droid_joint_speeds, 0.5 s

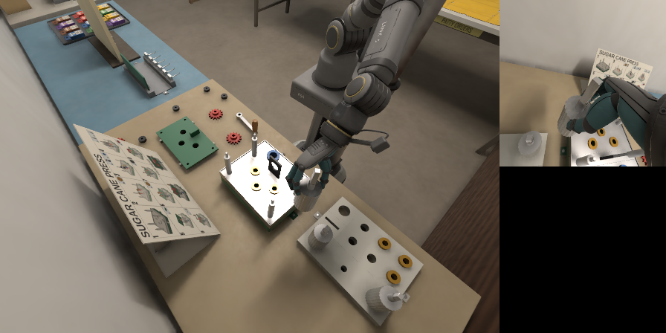R joints -65 27 -39 99 -20 26 90, 541 244 263, 21 33 -92, 84 -54 0, 44, tips 11 10 105, 16 66 105, 2 66 106. Torso joints 576. Base. Camera 805 326 718, -38 -40 -83, -72 70 -1

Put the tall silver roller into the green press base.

[0.01, 0.24, -0.32, 0.10, 0.10, 0.29, 0.63, 0.64, 0.000, 0.000, 0.000, 0.000, 0.000, 0.000, 0.000, 0.000, 0.000, 0.000, 0.000, 0.000, 0.000]
